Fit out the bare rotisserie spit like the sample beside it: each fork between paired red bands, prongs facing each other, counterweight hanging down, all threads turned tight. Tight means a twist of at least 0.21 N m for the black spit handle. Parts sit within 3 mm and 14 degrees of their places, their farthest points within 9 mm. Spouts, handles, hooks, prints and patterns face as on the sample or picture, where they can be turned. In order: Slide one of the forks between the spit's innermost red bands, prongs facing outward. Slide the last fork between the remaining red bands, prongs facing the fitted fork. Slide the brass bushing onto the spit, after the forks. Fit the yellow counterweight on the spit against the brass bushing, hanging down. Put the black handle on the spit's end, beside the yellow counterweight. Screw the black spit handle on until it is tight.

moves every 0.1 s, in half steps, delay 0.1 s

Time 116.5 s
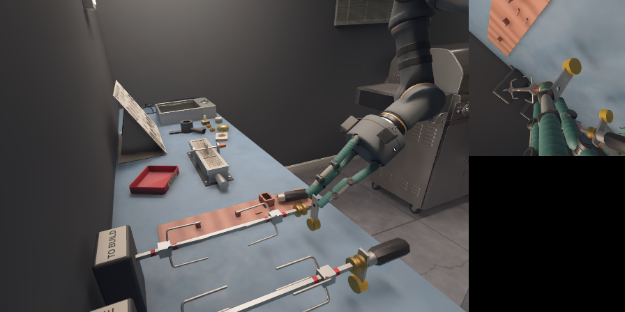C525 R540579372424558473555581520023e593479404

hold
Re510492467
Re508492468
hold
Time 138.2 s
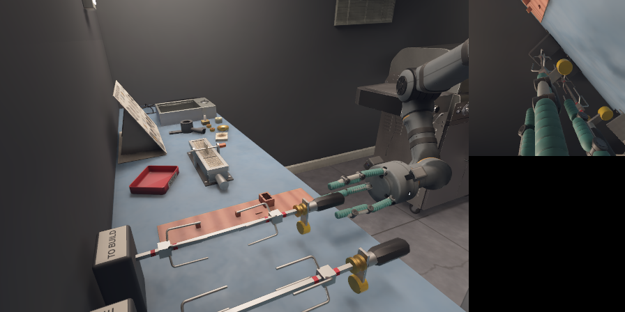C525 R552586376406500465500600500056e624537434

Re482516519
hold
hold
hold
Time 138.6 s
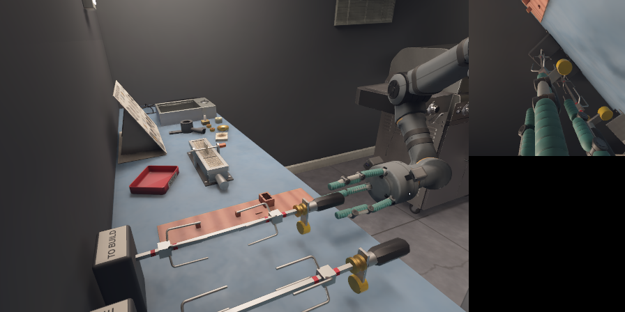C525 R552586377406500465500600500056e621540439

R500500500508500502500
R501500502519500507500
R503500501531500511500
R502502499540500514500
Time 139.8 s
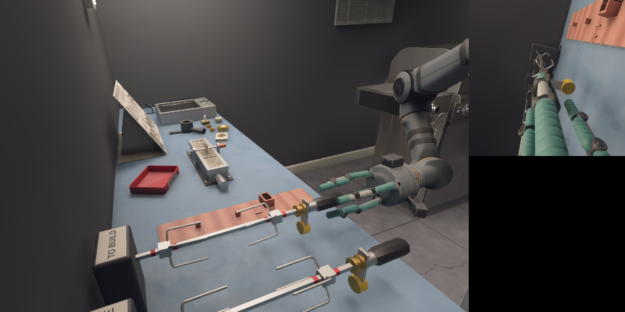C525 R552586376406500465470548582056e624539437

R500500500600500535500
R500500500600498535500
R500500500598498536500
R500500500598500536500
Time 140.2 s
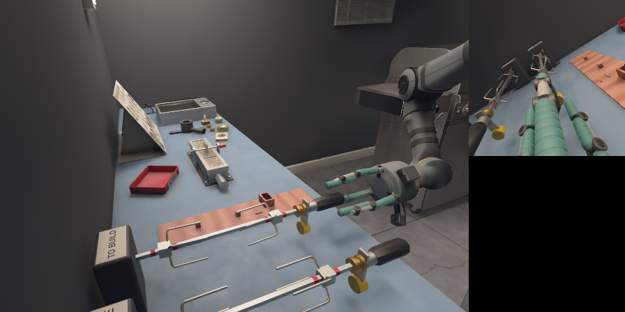C525 R552586376406501465466471590056e625537434

R500500500598500536500
R500500500600500535500
R500500500600500535500
R500500500598500536500
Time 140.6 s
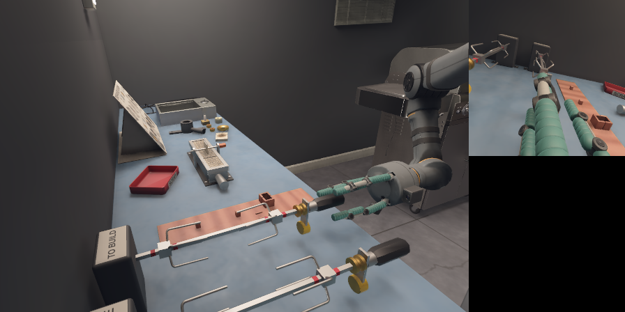C525 R552586376406501465483411543056e626534430

R500500500598500536500
R499500498597500535500
R500500500590500532500
R500500500580500531500
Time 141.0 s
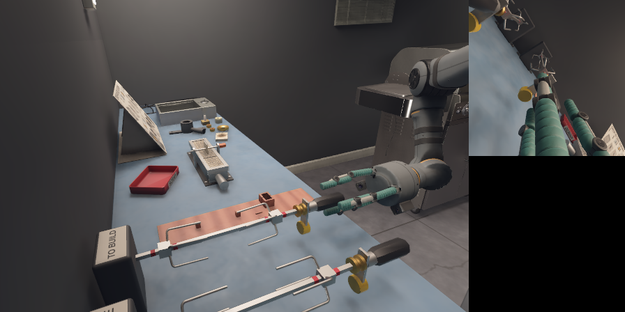C525 R552586376406501465509404473056e625531424

R500500500567500525500
R500500500554500520500
R500500500538500514500
R500500500524500508500
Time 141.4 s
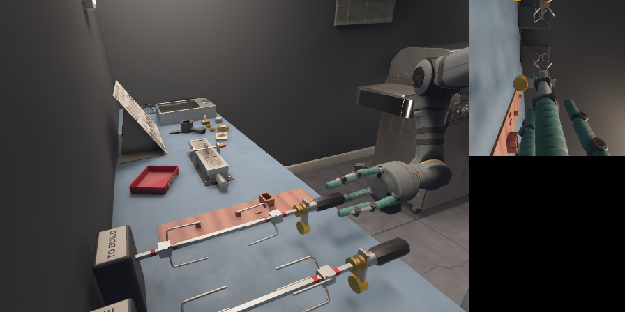C525 R552586376406500465525431433056e624530419

R500502500512502504500
hold
R500500500500500500500
hold
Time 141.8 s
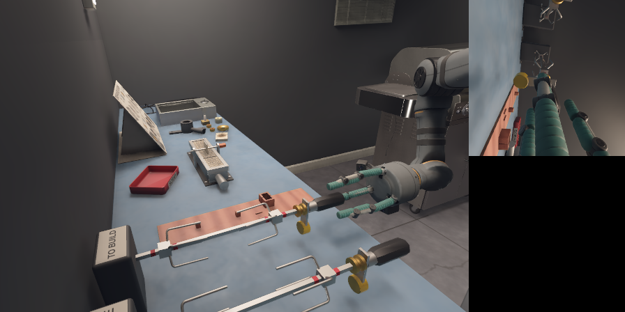C525 R552586376406501465527437427056e624530417

R500500500501500502488
R500500500508500504500
R500500500519500507500
R500500500531500511500
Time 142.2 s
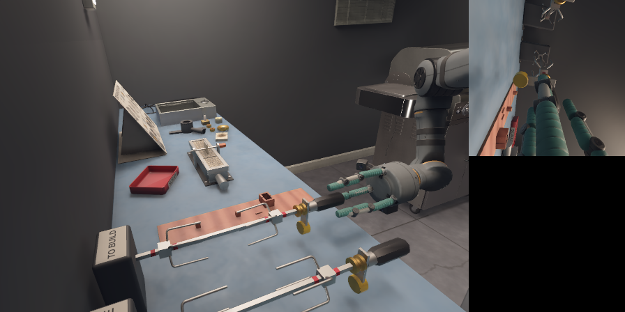C525 R552586376406500465528441424047e624530417

R500500500541498516500
R500498500547498517500
R501498502547500517460
R503500501536500515460
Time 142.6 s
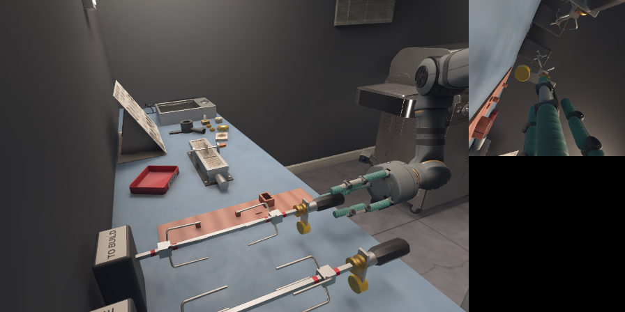C525 R552586376407500464534471411044e623529415

R502500499524500511460
R500500500512500504462
hold
hold
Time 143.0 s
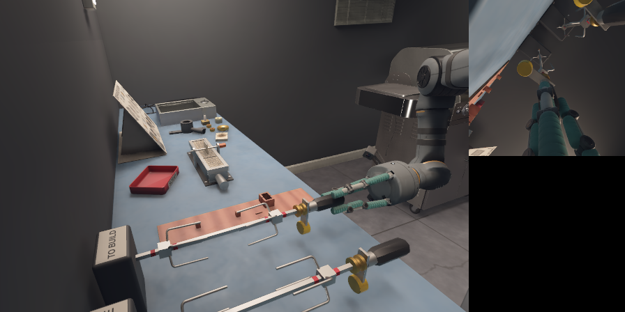C525 R552586376407500464536488407028e623528413

hold
hold
R500500500456500484500
R500500500411500467500
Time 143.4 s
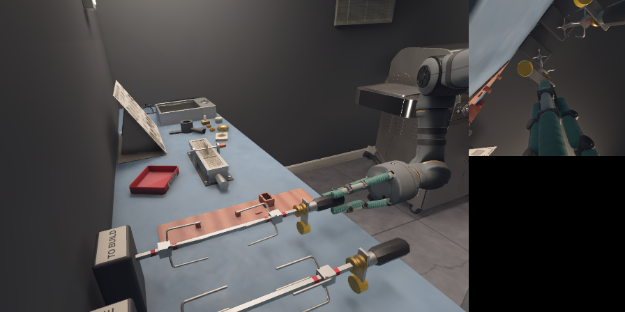C525 R552586376407500464535484408028e623528413

R500500500395500461500
R500500500395500461500
R500500500393500460500
R500500500393500460500
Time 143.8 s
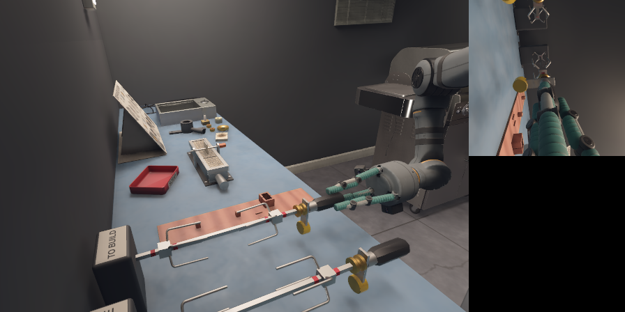C525 R552586377407500464519416449028e624530420

R500500500394500459500
R499500498394498459500
R499500498395498461500
R501500497395498461500
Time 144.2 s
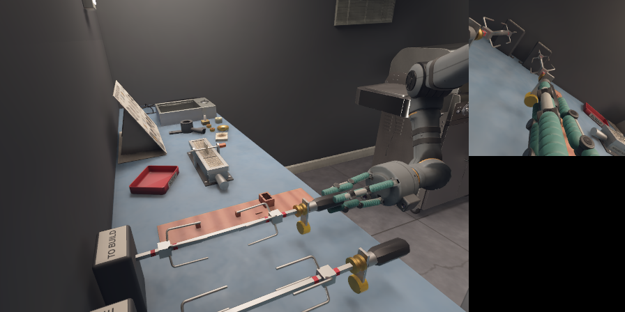C525 R552586377407500465490404526028e626533427

R501498497395498461500
R501498497394498459500
R501498497395498461500
R502498499395498461500
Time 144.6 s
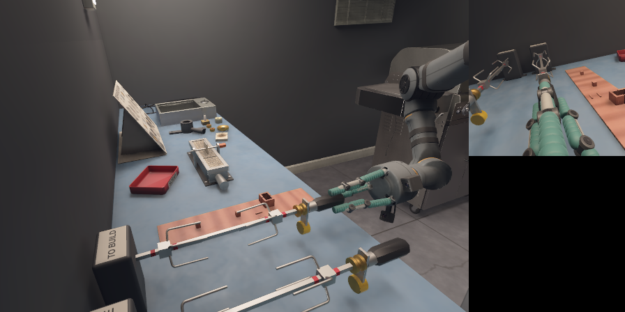C525 R552586377406500465468457585028e626536433

R502498499395498461500
R502498499395498461500
R502498499395498461500
R502498499393498460500
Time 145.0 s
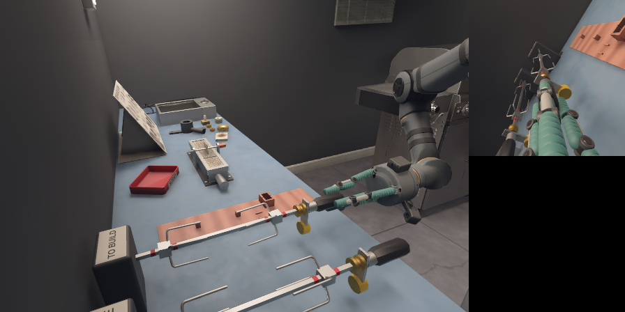C525 R552586377406500465468539586028e624539437

R502498499395498461500
R500498500395500461500
R500498500395500461500
R500498500395500461500
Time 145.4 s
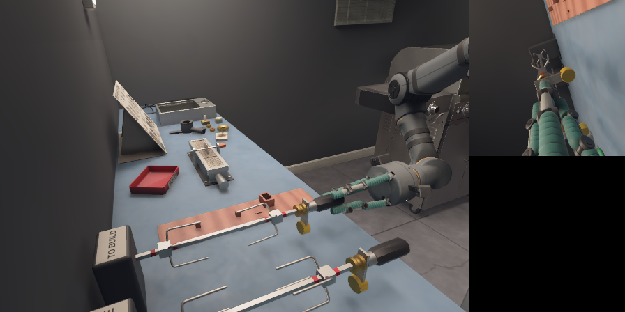C525 R552586376407500465489595529028e622540439

R500498500395500461500
R501498502394498459500
R501498502394498459500
R501498502395500461500
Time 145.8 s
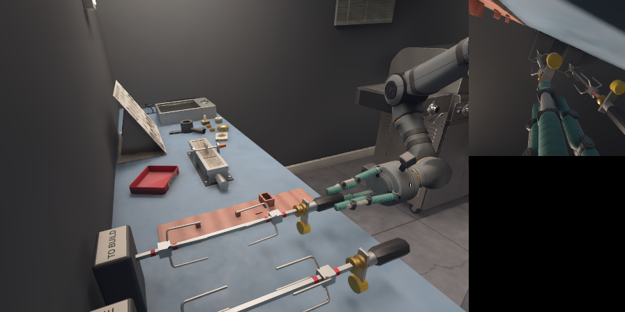C525 R552586376407500464518586453028e620541440

R501500502395500461500
R501500502402500464518
R500500500439500476500
R499500498484500494500
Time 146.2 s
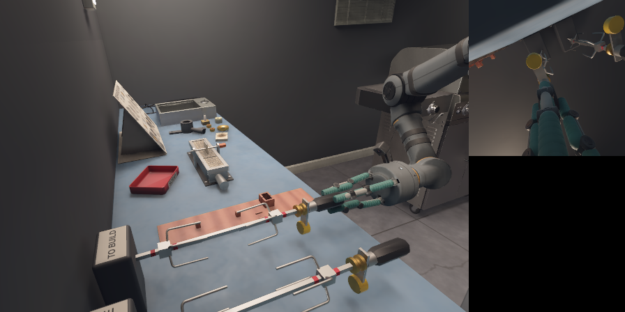C525 R552586377407500464534526410032e619542440

R499500498540500514500
R500500500585500531500
R500500500602500538500
R500502500605500539500
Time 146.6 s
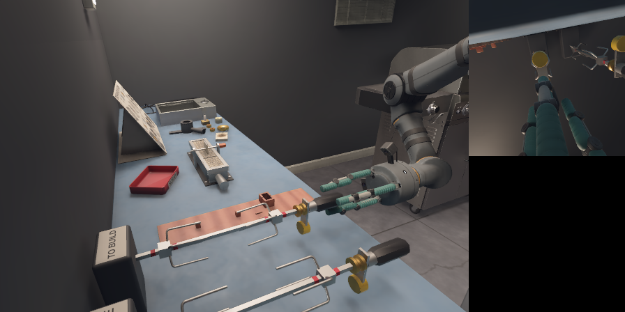C525 R552586376407500464528562426046e619541440

R500502500607500540500
R500500500605498539500
R500498500605498539500
R500500500605500539500
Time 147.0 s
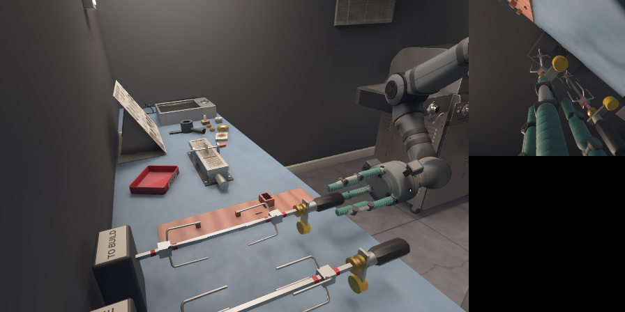C525 R552586376407500464502600494046e620541440

R500500500605500539500e513494491
R500500500605500539500
R500500500607500540500
R500500500605500539500
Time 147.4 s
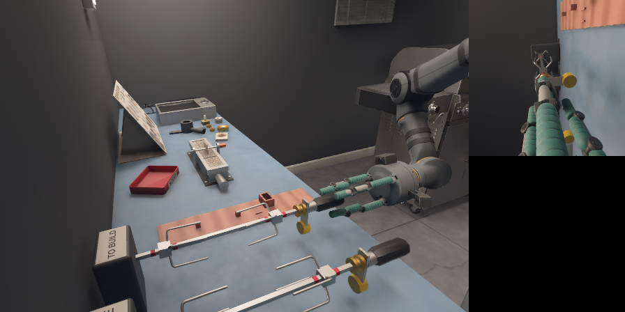C525 R552586376407500464475571566046e622540438

R500500500605500539500
R500500500605500539500
R500500500605498539500
R500500500606500538500
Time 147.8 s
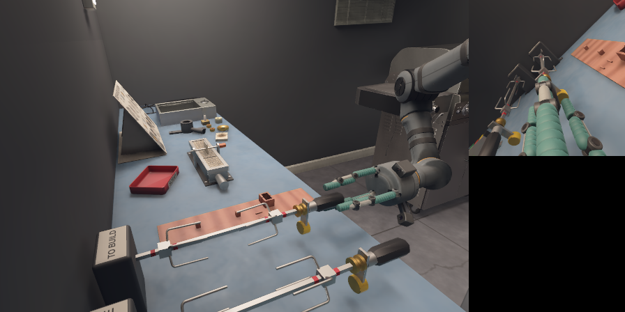C525 R552586376407500464465494593046e624538436

R499500498605500539500e505486475
R500500500605500539500
R500500500605500539500
R500500500605500539500
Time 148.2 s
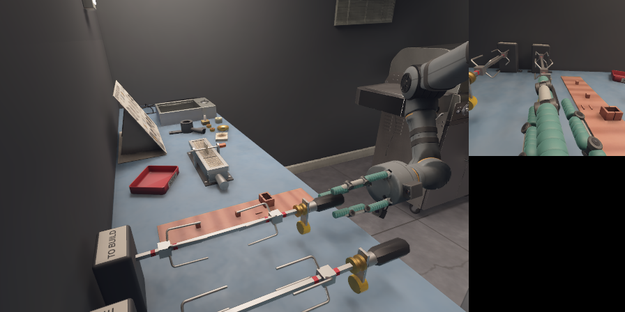C525 R552586376407500464478421558046e625535432

R500500500605500539500
R500500500605500539500
R500500500605500539500
R500500500606500541500
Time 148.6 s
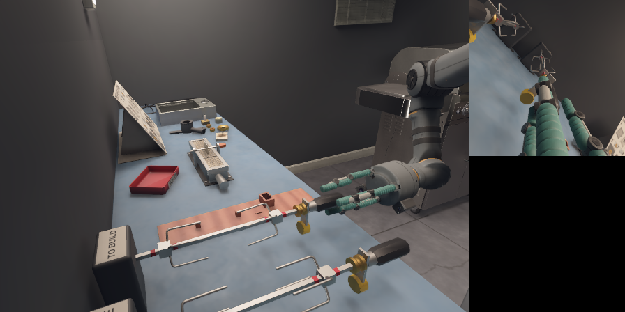C525 R552586376407500464506402483046e625532426

R500500500605502539500
R500500500605502539460
R499500498605500539460
R499500498596500537460
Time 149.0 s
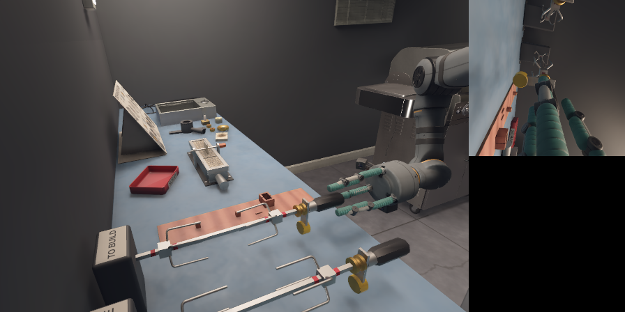C525 R552586376407500464531449420045e624529418

R500500500559500524460
R501500502520500508465
hold
R500500500
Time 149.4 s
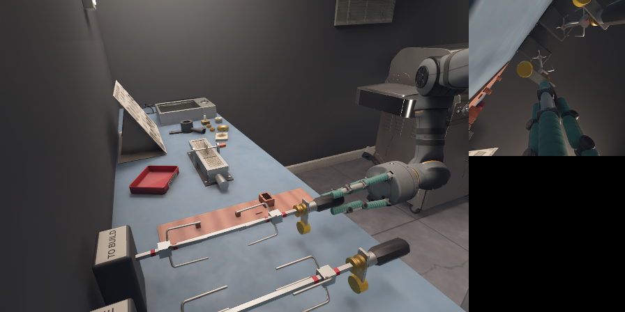C525 R552586376407500464536486408028e623529414

hold
hold
R500500500456500484500
R500500500411500467500
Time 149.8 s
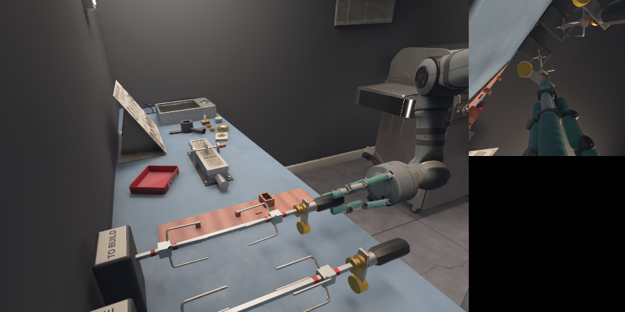C525 R552586376407500464535481408028e623529414

R500500500395500461500
R500500500397500460500
R500500500394500459500
R500500500395500461500
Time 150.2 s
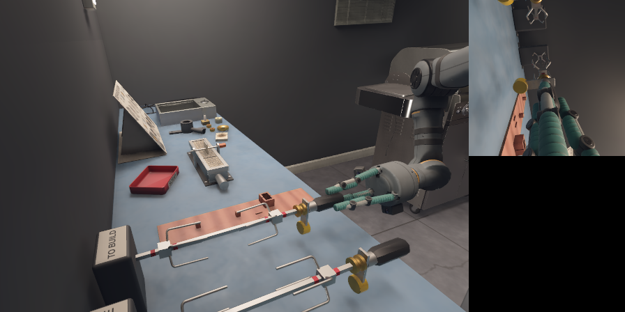C525 R552586376407500464519415451028e624531421

R500500500397500460500
R500500500397498460500
R500500500394498459500
R500500500394500459500
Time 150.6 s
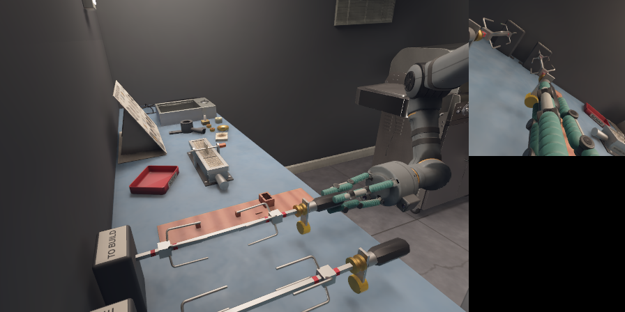C525 R552586376407500464490404527028e625534428

R500500500395498461500
R500500500397498460500
R502500499397498460500
R502500499394498459500
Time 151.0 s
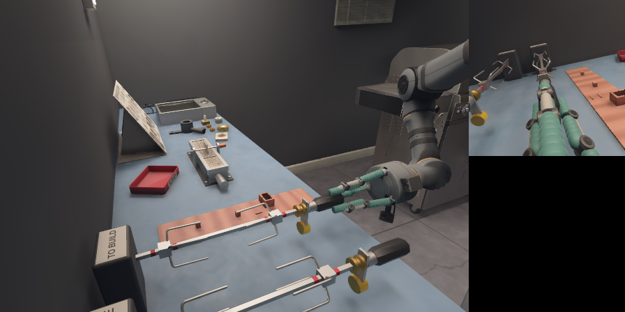C525 R552586376407500465468458585028e625537434

R502500499395498461500
R502500499394498459500
R502498499394498459500
R502498499395498461500
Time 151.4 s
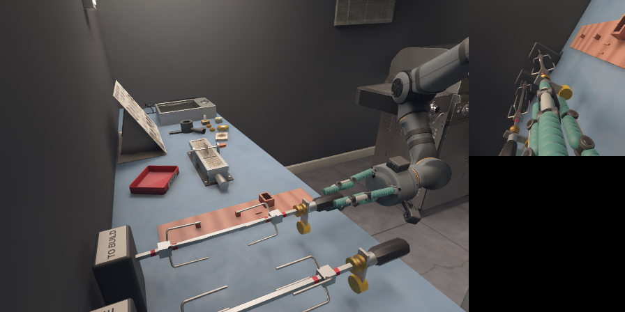C525 R552586376406500465468540586028e623539437

R502498499395498461500
R502498499395498461500
R502498499395498461500
R502498499395498461500
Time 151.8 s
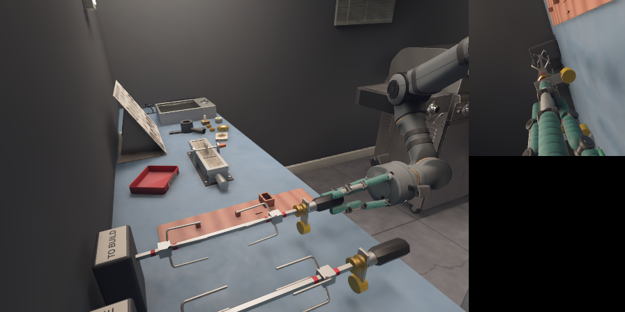C525 R552586376406500465489595529028e621540439

R502498499395498461500
R502498499395498461500
R502498499395498461500
R502498499395500461500
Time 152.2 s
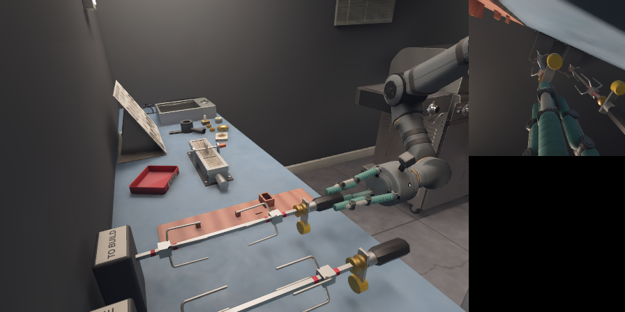C525 R552586376406500465518586453028e619541440

R503498501395500461500
R503498501402498464518
R502498499440500477500
R500498500487500494500
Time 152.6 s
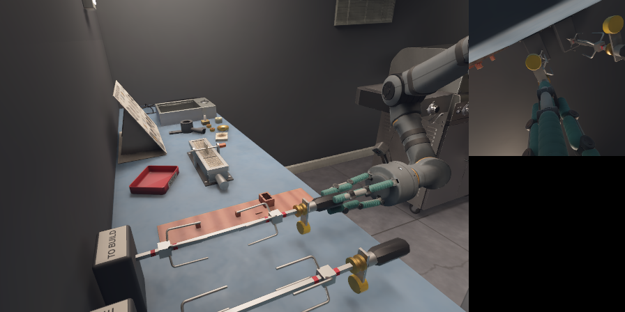C525 R552586376407500464535526410032e618541440

R498500501540500514500
R498502501583500532500
R500500500602500538500
R500500500606500541500
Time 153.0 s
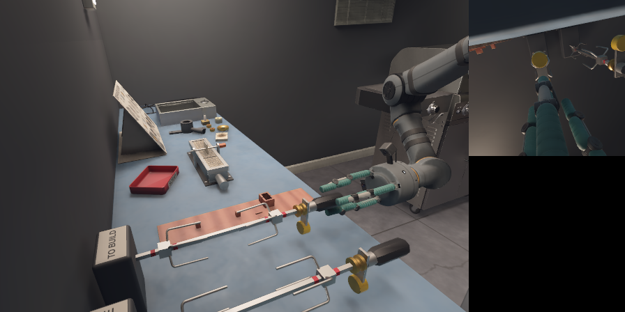C525 R552586376407500464528561426046e619541440

R500500500607500540500
R500500500605500539500
R500500500605500539500
R500500500605500539500
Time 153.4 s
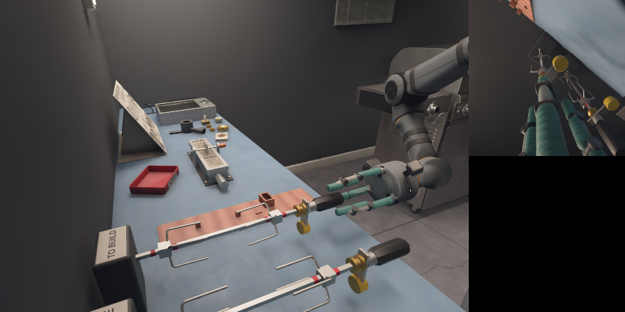C525 R552586376407500464502600494046e620541439

R498500501605500539500
R500500500605500539500
R500500500605500539500e513490491
R500500500605500539500
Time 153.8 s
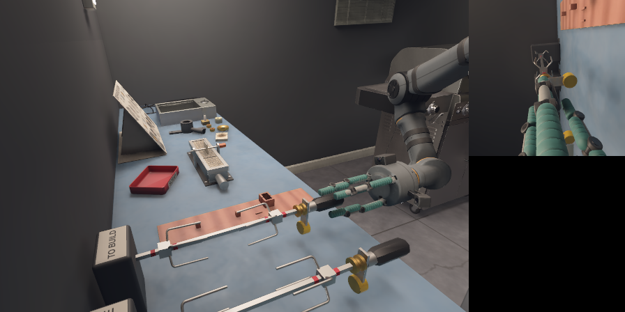C525 R552586376407500464475571565046e621540439

R499500498605500539500
R500500500603500537500
R501500502606500538500
R500500500605500539500
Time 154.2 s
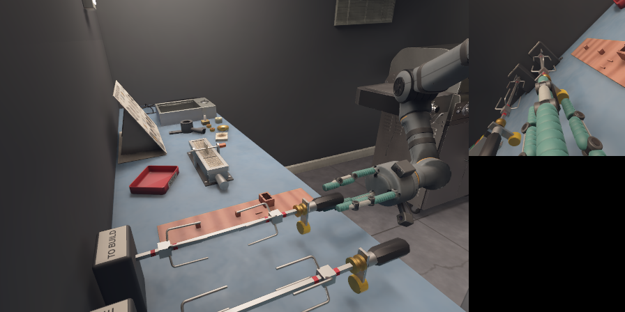C525 R552586376407500464465495593046e623538436

R499500498605500539500
R499500498605500539500
R500500500605500539500
R501500502605500539500
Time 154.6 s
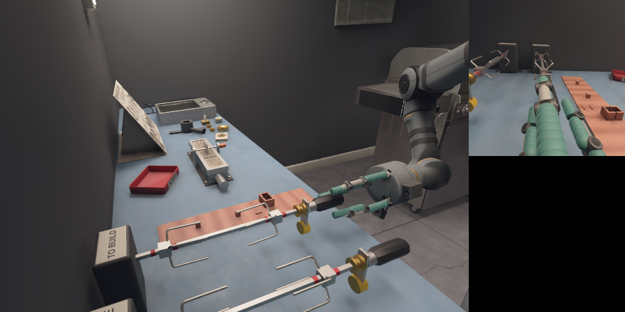C525 R552586376407500464478422559046e625536432

R500500500605500539500e500480467
R500500500605500539500
R499500498605500539500
R500500500605500539500
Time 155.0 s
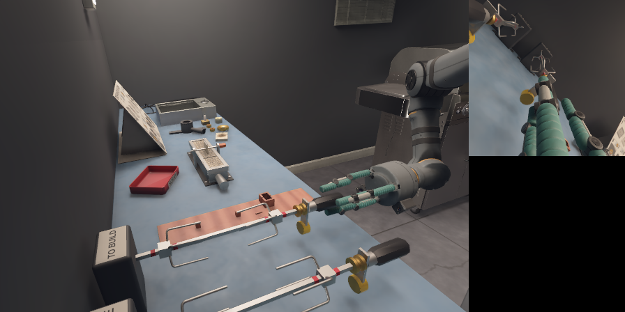C525 R552586376407500464506401484046e625532426

R500500500605502539500
R500500500603502540460
R500500500603500540460
R500500500595500536460
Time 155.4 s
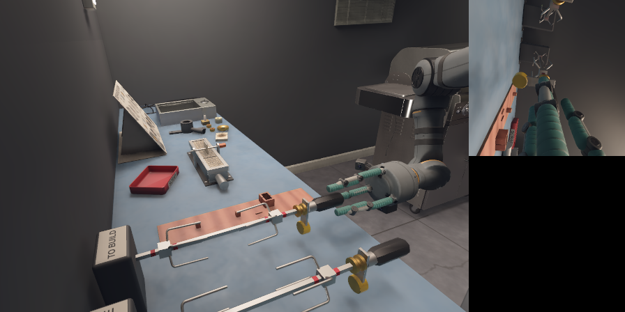C525 R552586376407500464531447421041e623530418

R500500500560502523462
R500500500522502507500
hold
hold
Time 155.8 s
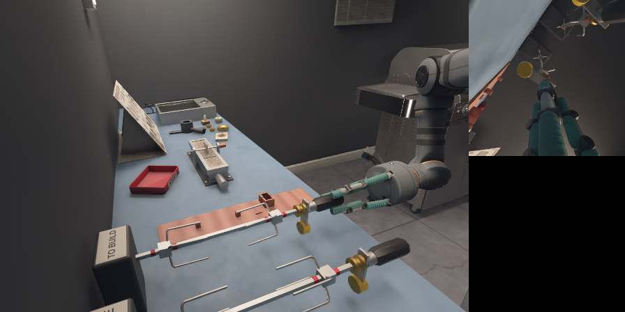C525 R552586376407501464535484408028e623529414

R500498500456500484500
R500498500411500467500
R500498500397500463500
R500498500395500461500
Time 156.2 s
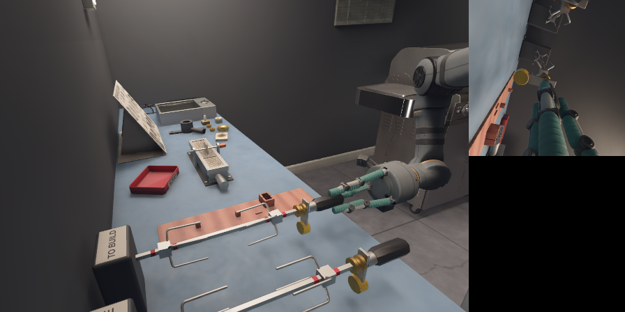C525 R552586376407501464529443423028e623529417

R500498500394500462500
R500498500395500461500
R500498500394500462500
R500500500395500461500
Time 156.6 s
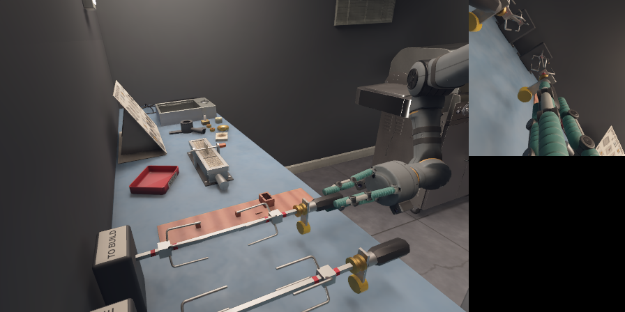C525 R552586376407500464504401489028e625532425

R500500500395500461500
R500500500395500461500
R500500500398500462500
R500500500395500461500
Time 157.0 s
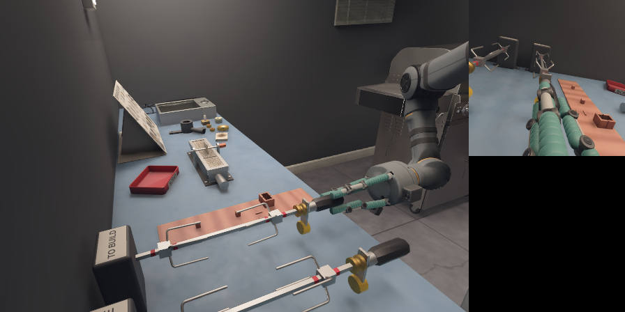C525 R552586376407500464476425562028e625535431

R500500500395500461500
R500500500395500461500
R500500500397500460500
R502500499397498460500
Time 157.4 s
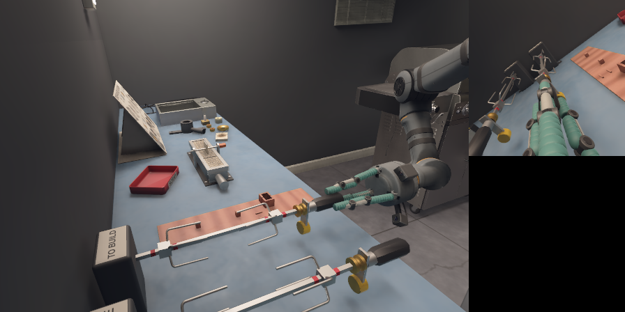C525 R552586376406500465465500594028e623538436

R502500499394498459500
R502500499394498459500
R502500499394498459500
R502498499395498461500
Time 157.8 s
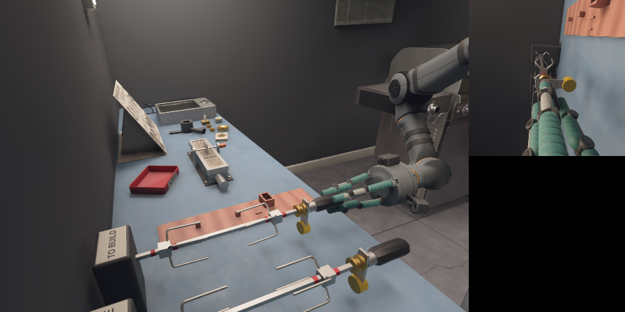C525 R552586376406500465476575562027e622540438

R502498499395498461500
R502498499395498461500
R502498499395498461500
R502498499395498461500
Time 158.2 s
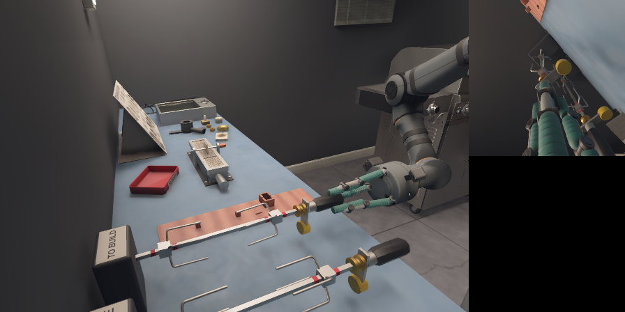C525 R552586376406500465504599490028e620541439

R502498499395498461500
R502498499395498461500
R502498499395498461500
R502498499402498464518
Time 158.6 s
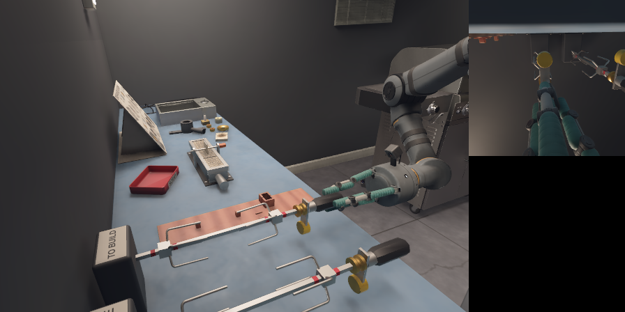C525 R552586376406500465529558424028e619541440

R500498500437498477500
R500498500484498494500
R499502498540500514500
R499502498583500532500
